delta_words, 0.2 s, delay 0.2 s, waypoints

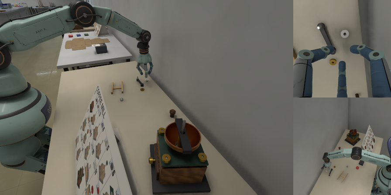R -10 461 947, 5 100 3, 92 -3 -40, 41, tips 0 -29 147, 24 15 147, -25 14 146. Base. Camera 1303, 0 57 82, 100 1 0

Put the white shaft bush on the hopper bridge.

R right 5 down 33 away 32 tipaway 0 open 1t500501499i500499499m500500500 B500500500
